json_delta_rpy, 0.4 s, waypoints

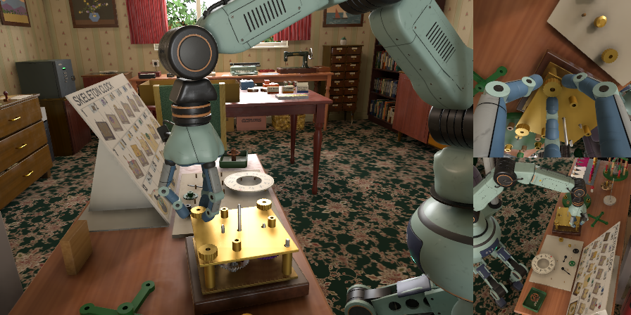R 432 364 93, 0 1 -100, -85 -52 0, 31, tips 0 -23 147, 20 12 146, -20 12 147. Base. Camera 200 816 360, 32 -89 -33, -94 -33 -2

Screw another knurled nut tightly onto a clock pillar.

{"arm": {"position": {"x": -0.1, "y": -0.2, "z": -0.3}, "rotation": {"roll": 0.1, "pitch": 0.0, "yaw": 2.0}, "grip": 0.15, "thumb": {"thumb_x": 0.0, "thumb_y": 5.0, "thumb_z": 0.0}, "index": {"index_x": -4.0, "index_y": -2.0, "index_z": 0.0}, "middle": {"middle_x": 4.0, "middle_y": -3.0, "middle_z": 0.0}}}
